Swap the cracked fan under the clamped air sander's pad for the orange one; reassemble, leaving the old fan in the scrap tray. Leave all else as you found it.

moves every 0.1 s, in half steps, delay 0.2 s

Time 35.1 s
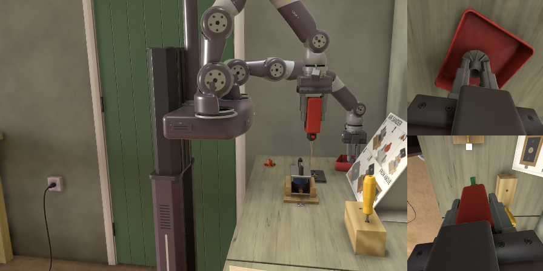C514 R581557525499600501600501495046e532451526 L660630644500600500402500521022e607529633

hold
hold
hold
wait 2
L497496498
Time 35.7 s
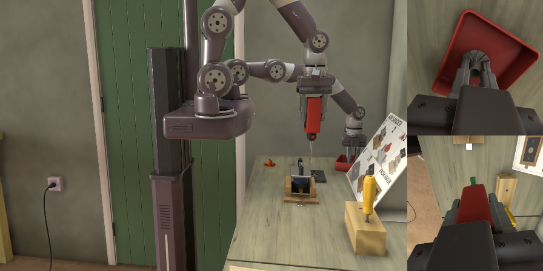C514 R581557525499600501600501495046e532451526 L661631643500600500402500521022e607530633

hold
hold
L497496500
hold
L497496500500500500522
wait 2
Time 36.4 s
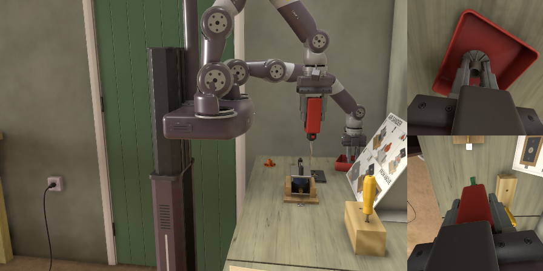C514 R581557525499600501600501495046e532451526 L661631643500600500402500521022e607530633

hold
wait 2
L497486498
L497470498
L497442498
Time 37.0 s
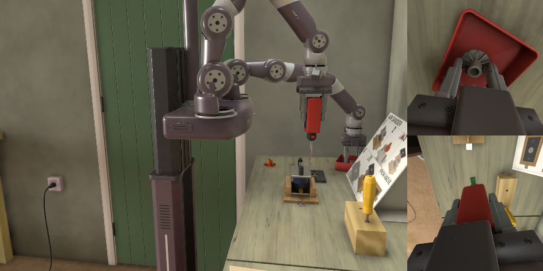C514 R581557525499600501600501495046e532451526 L660631643500600500402500521044e607530633

L491422498
L462430506
L427450516
L403474521
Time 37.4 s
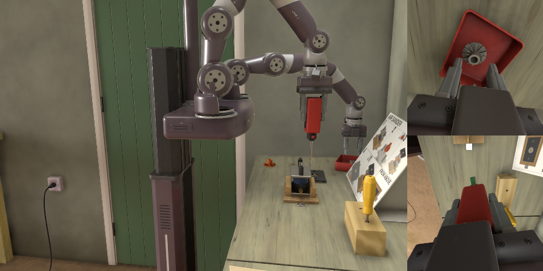C514 R581557525499600501600501495046e532451526 L658617644501600500402501521044e606513633

L393494523
L390504524
L390506524
L390506524
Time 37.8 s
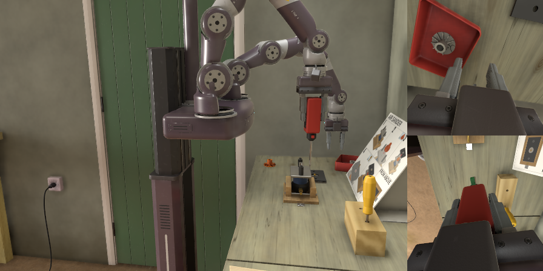C514 R581557525499600501600501495046e532451526 L639614648501600500402501521044e601500637

L389506525
L389506525502500501500
L390506524
L390506524
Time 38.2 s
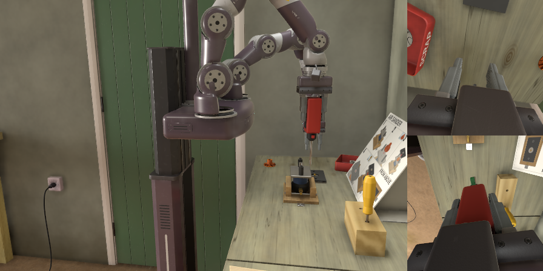C514 R581557525499600501600501495046e532451526 L613616654501600500402501521044e593492646

L393506523
Re500502500 L392506525e466500557
L395508525
L404514522
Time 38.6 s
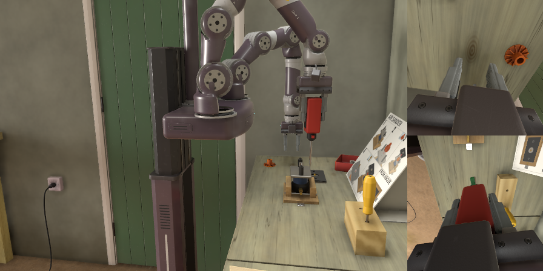C514 R581557525499600501600501495046e533451526 L591618659501600500402501521044e586490656

L418522517
L450526509
L478526503
L493518499
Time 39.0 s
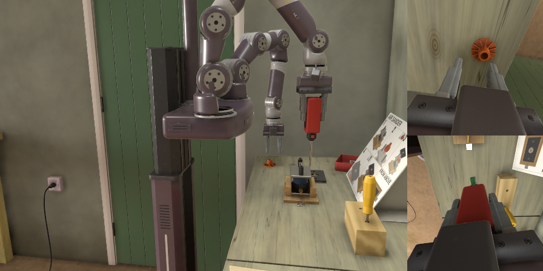C514 R581557525499600501600501495046e533451526 L574622663501600500402501521044e579495667

hold
hold
hold
L492504494
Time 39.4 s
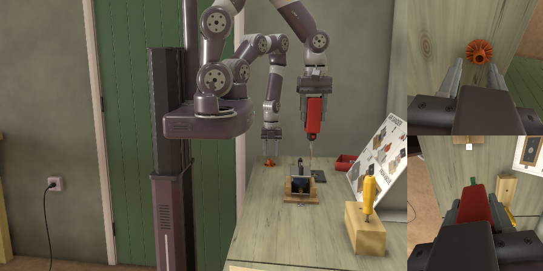C514 R581557525499600501600501495046e533451526 L574624663500600500402500521044e579497668

L489512489
L489520489
L492526494
L495526496
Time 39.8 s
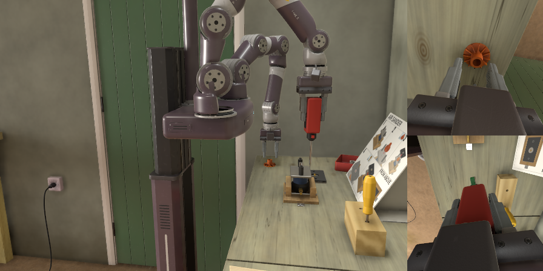C514 R581557525499600501600501495046e533451526 L572626662500600500402500521044e580499668

L498520499
L498510499
hold
hold
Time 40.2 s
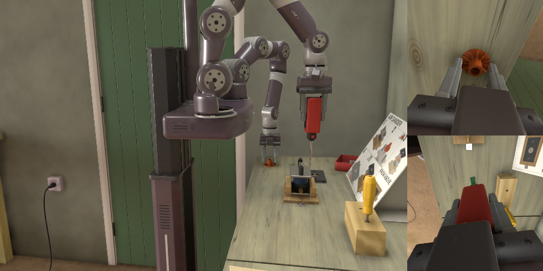C514 R581557525499600501600501495046e532451526 L572632662500600500402500521044e581505669

L497498498500500500460
L497498498500500500460
L497498500500500500471
hold
